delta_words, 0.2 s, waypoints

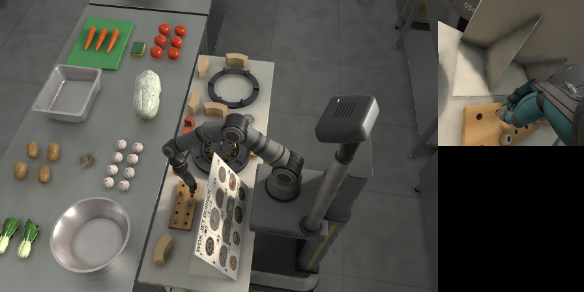R -139 1486 778, 0 100 0, 55 0 -84, 10, tips 13 26 104, 18 49 106, 3 48 105. Base. Camera 1560, -1 83 56, 100 1 0

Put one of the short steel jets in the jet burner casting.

R right 5 up 26 away 68 cw 13 close 10t501507499i499494498m500499500 B500500500
